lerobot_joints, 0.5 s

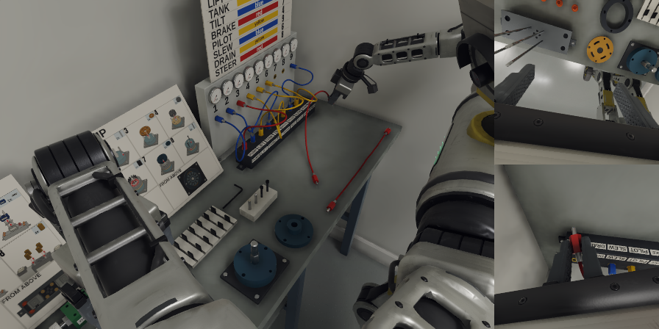R joints 87 79 -106 89 75 -48 4, 483 -514 99, 42 -13 -90, -18 96 -22, 15. L joints -16 118 21 100 117 -89 19, 386 406 317, 0 0 -100, 0 -100 0, 110. Torso joints 436. Base. Camera 117 502 735, 45 -60 -67, -82 -57 -4
{"right_j1.pos": 87.4, "right_j2.pos": 79.3, "right_j3.pos": -106.4, "right_j4.pos": 88.6, "right_j5.pos": 74.8, "right_j6.pos": -48.2, "right_j7.pos": 3.7, "right_grip.pos": 14, "left_j1.pos": -15.9, "left_j2.pos": 117.9, "left_j3.pos": 21.3, "left_j4.pos": 100.1, "left_j5.pos": 116.9, "left_j6.pos": -88.5, "left_j7.pos": 18.8, "left_grip.pos": 100, "t1.pos": 435.6, "forward.pos": 0.0, "left.pos": 0.0, "turn_left.pos": 0.0}

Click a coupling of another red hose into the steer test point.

{"right_j1.pos": 81.0, "right_j2.pos": 72.4, "right_j3.pos": -105.4, "right_j4.pos": 76.3, "right_j5.pos": 75.4, "right_j6.pos": -25.2, "right_j7.pos": 23.7, "right_grip.pos": 0, "left_j1.pos": -15.8, "left_j2.pos": 117.9, "left_j3.pos": 21.4, "left_j4.pos": 100.1, "left_j5.pos": 117.0, "left_j6.pos": -88.6, "left_j7.pos": 18.8, "left_grip.pos": 100, "t1.pos": 435.0, "forward.pos": 0.0, "left.pos": 0.0, "turn_left.pos": 0.0}
